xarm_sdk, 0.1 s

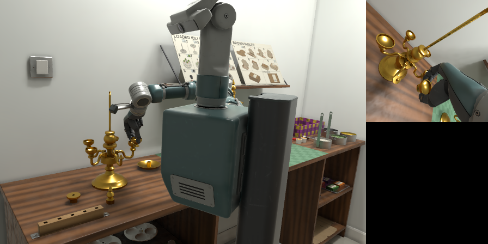R 500 -279 214, -9 -23 -97, 90 -44 2, 36, tips 15 19 124, 24 69 125, 6 73 124, -10 43 56, -22 42 51. Base. Camera -235 632 534, 48 -85 -21, -86 -50 5
arm.set_servo_cartesian([500.0, -278.6, 213.8, 179.1, 14.3, 64.0])
arm.set_gripper_position(322)
arm.move_thumb(15.4, 19.4, 124.5)
arm.move_index(24.3, 68.9, 125.4)
arm.move_middle(6.2, 72.5, 124.5)
arm.move_ring(-10.0, 43.0, 55.9)
arm.move_little(-21.9, 41.8, 51.0)
base.move(0.0, 0.0, 0.0)

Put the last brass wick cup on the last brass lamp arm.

arm.set_servo_cartesian([511.5, -240.1, 208.0, 179.3, 13.8, 67.9])
arm.set_gripper_position(192)
arm.move_thumb(18.2, 41.4, 119.4)
arm.move_index(22.4, 56.0, 121.8)
arm.move_middle(6.0, 66.1, 122.6)
arm.move_ring(-10.1, 43.2, 55.6)
arm.move_little(-21.5, 41.8, 51.0)
